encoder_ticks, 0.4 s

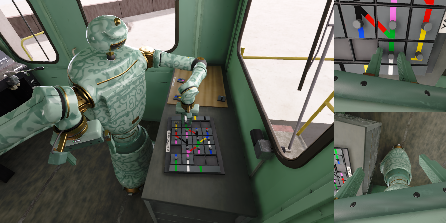R joints 152 74 -106 122 -115 141 -143, 363 -340 251, 0 1 -100, -64 -77 -1, 110. L joints 92 31 -82 112 122 -117 49, 453 101 36, 0 0 -100, -94 -34 0, 30. Torso joints 240. Base. Camera 707 -410 662, -43 58 -69, 83 56 -5
3776,2888,842,3433,740,3648,415,110,3092,2404,1113,3324,3433,716,2606,30,240,0,0,2048

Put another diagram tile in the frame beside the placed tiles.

3776,2888,842,3433,740,3648,416,110,3115,2409,1114,3328,3461,710,2611,30,240,0,0,2048
